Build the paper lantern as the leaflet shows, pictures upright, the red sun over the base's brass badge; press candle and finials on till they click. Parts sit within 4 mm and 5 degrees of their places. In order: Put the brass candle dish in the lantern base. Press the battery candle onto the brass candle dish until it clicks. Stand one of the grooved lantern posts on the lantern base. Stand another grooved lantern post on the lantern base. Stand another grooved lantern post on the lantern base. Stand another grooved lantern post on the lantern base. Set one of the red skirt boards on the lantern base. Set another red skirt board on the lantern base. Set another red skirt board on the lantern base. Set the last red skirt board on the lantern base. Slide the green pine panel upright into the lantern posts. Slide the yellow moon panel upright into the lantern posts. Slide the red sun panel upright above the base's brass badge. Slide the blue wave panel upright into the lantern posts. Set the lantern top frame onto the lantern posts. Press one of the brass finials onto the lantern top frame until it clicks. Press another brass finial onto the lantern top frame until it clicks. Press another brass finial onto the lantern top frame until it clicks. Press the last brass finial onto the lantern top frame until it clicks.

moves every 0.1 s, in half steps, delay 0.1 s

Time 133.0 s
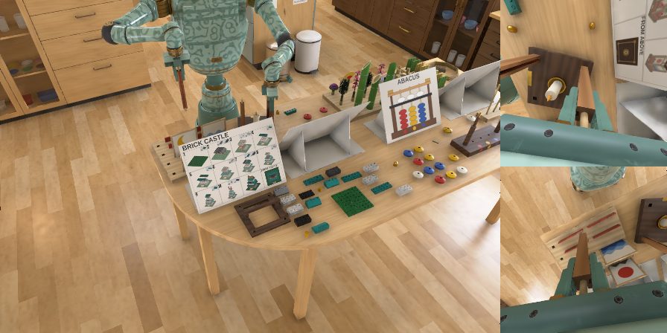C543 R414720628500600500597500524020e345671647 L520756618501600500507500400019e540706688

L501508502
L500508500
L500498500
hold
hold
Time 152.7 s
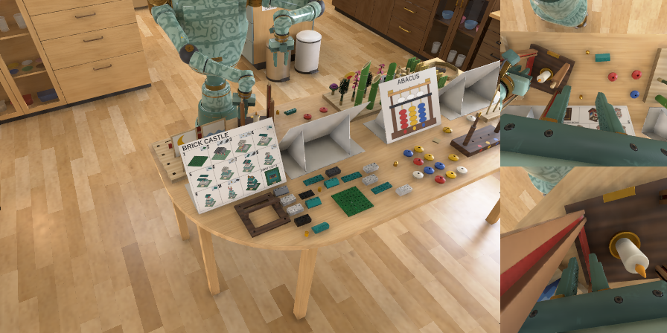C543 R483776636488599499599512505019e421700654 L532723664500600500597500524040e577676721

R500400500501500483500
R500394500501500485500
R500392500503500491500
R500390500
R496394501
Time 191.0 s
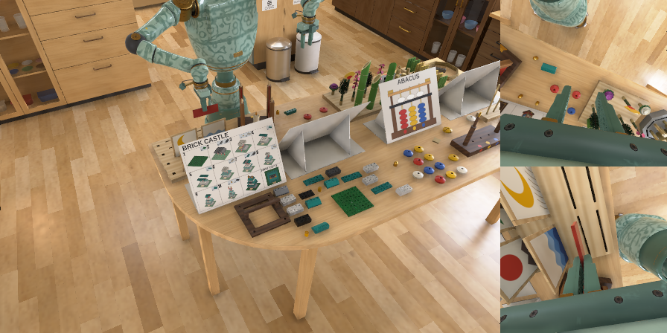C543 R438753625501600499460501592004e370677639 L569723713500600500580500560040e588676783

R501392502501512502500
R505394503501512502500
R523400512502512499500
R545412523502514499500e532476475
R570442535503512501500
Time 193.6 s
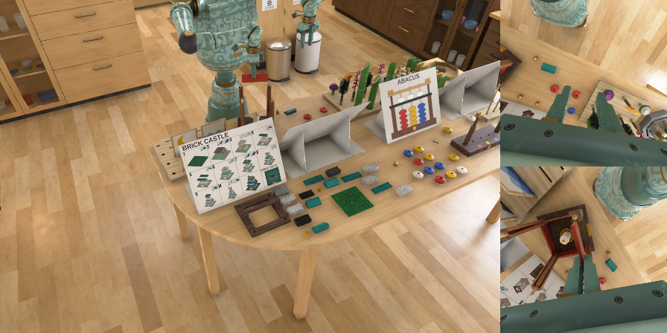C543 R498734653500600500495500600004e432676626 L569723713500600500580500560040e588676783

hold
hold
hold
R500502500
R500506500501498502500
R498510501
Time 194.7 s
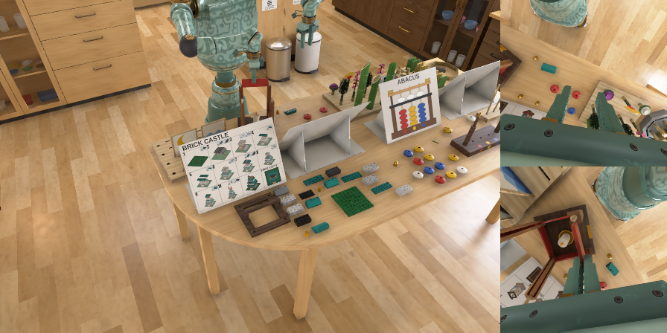C543 R498739652499600500494500600004e432678627 L569723713500600500580500560040e588676783

R500510500
hold
hold
R498504501500500500508
R498526501
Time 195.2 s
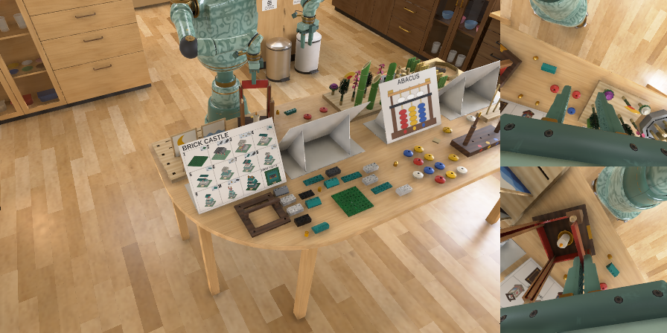C543 R498741652499600500494500600004e432680627 L569723713500600500580500560040e588676783

R500552500
R500568500
R500572500
R498572501495500497500
R498566501489500497508e499546517
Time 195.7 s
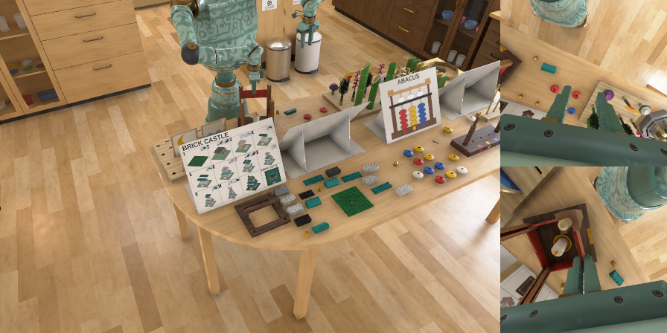C543 R498758652499600499494501600005e432691630 L569723713500600500580500560040e588676783

R500564500487500498500
R500562500487500498500
R500560500489500499508
R499556498491500499500
R500552500495500497508
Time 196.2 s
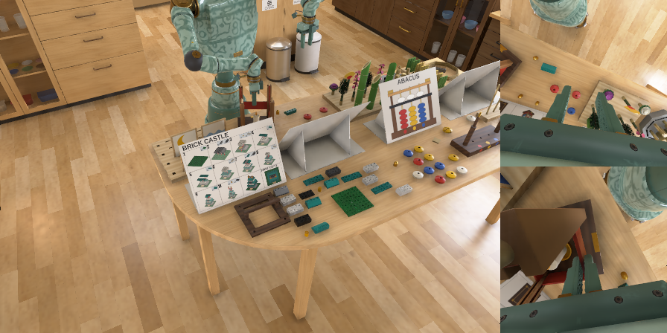C543 R498776652500599489494511599006e433701635 L569723713500600500580500560040e588676783

R497548499497500499500
R497544499
R500538500
R500532500
R500522500498500501512
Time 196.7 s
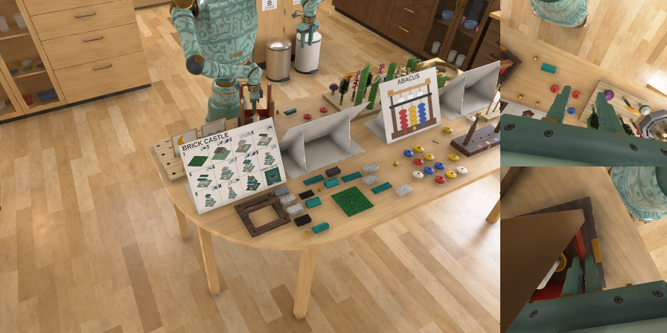C543 R498786653500599489494511599006e434707638 L569723713500600500580500560040e588676783

R499512498
hold
hold
hold
hold
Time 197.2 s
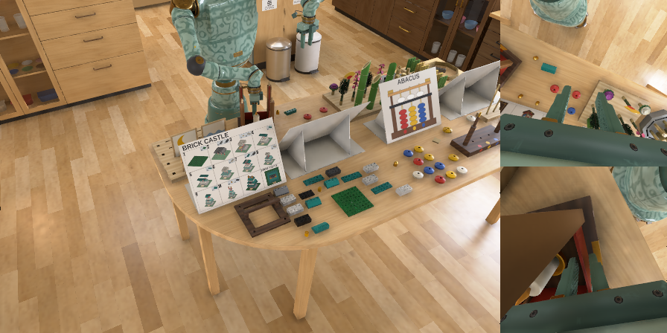C543 R498787652499599488494512599018e434707639 L569723713500600500580500560040e588676783

hold
hold
hold
hold
hold
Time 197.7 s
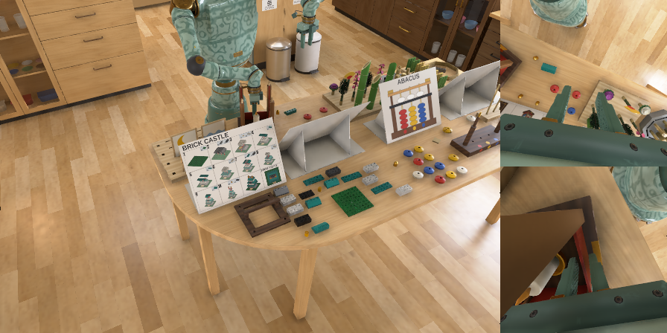C543 R498787652499599488494512599018e434707639 L569723713500600500580500560040e588676783

hold
hold
hold
hold
R498472501
R498446501
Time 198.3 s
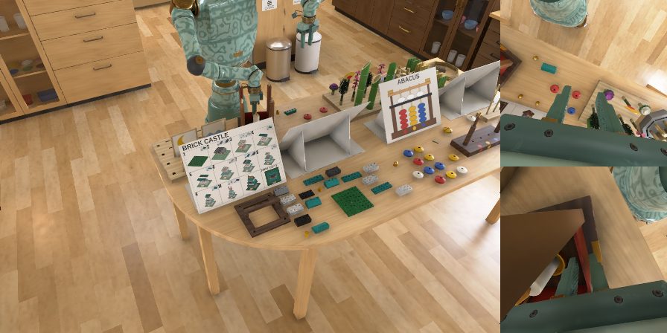C543 R498787652499599488494512599018e434706638 L569723713500600500580500560040e588676783

R500432500502500499500
R500426500504500499500
R500414500511500501500
R498402501518500503500
R498394501515500501500
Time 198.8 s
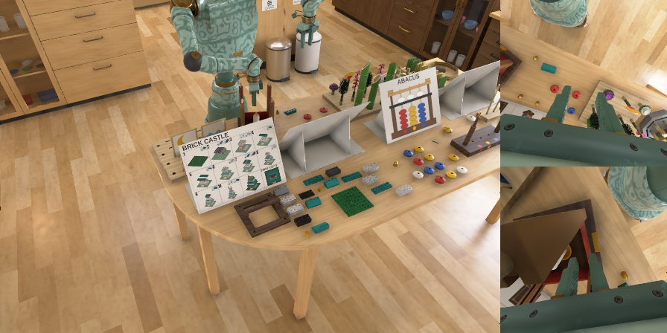C543 R498766652500600493494507600018e431695632 L569723713500600500580500560040e588676783

R500390500511500501500
R500390500
R497394497503504501510
R483412480501516502500
R468438460501532502500
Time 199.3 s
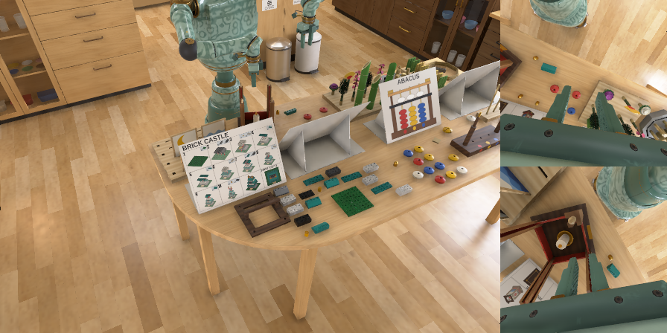C543 R497738652500600499496501600029e429677626 L569723713500600500580500560040e588676783

R453468439503548501500
R442488424500560500500
R438498417500564500500
R438500417500566500500
R440500418500566500500
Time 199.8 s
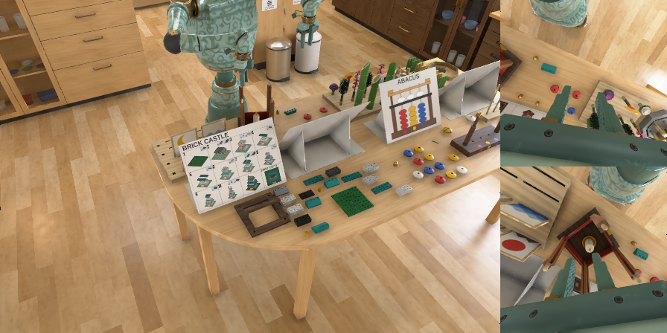C543 R483732633500600500545500589028e411671624 L569723713500600500580500560040e588676783

R439498414500566500500
R438498417500564500500
R438500417501564502500
R439500419501564502500
R439500419500564500500
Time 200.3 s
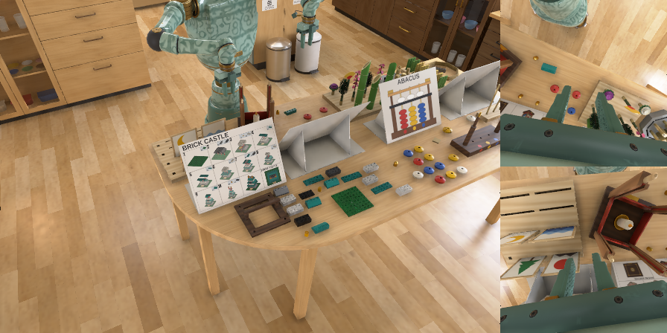C543 R467732611499600501588500547028e396669626 L569723713500600500580500560040e588676783

R438500417498566501500
R439498419498564501500
R440498418498564501500
R438498417500566500500
R439500419500564500500
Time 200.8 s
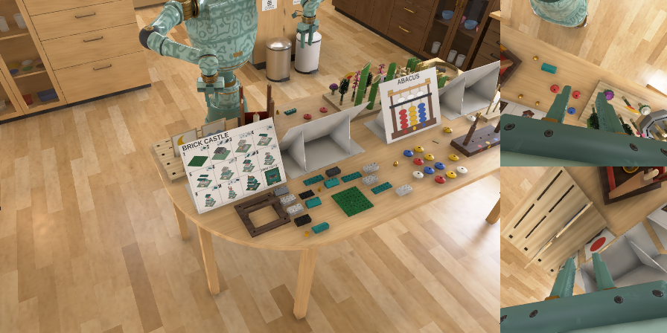C543 R450732589500600501599500487028e391668627 L569723713500600500580500560040e588676783

R441502420498564501500
R447512427498566501500
R456524441498564501500
R470540459498562501500
R481552474498560501500
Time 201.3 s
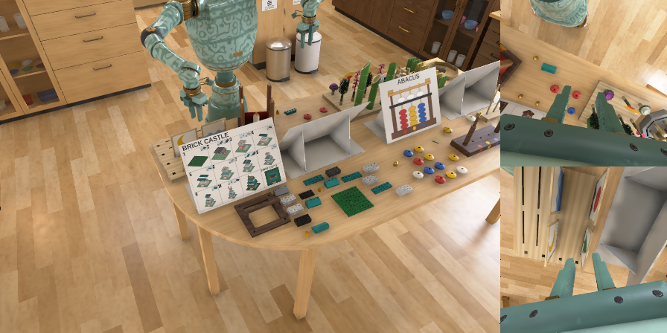C543 R436736570500600501573501432028e394670627 L569723713500600500580500560040e588676783

R492550488498548501500
R499540496498532501500
R502522499497516499500
hold
hold
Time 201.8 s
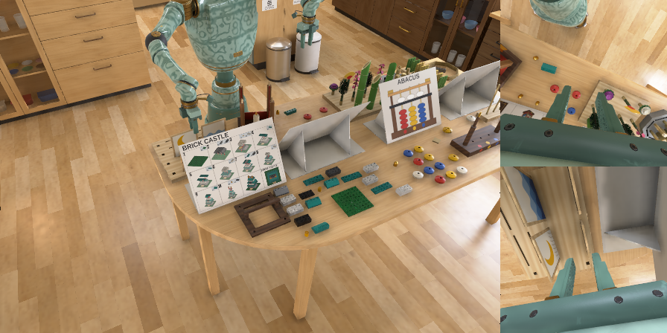C543 R434746567501600500547500412028e396674626 L569723713500600500580500560040e588676783

hold
R496522499
R489544497
R486556496501500502500
R489558497
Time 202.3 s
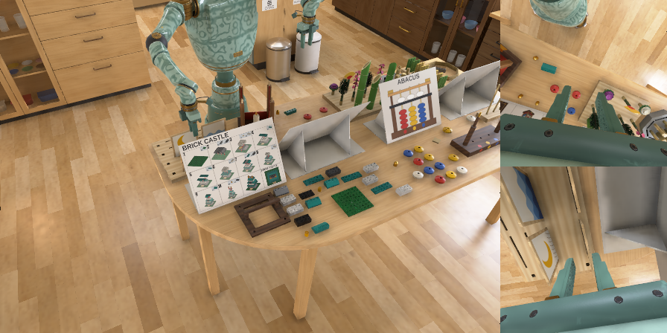C543 R432752567501600500548500412028e398677626 L569723713500600500580500560040e588676783

R494556500
R496548499
R498540501
R498534501
R500520500
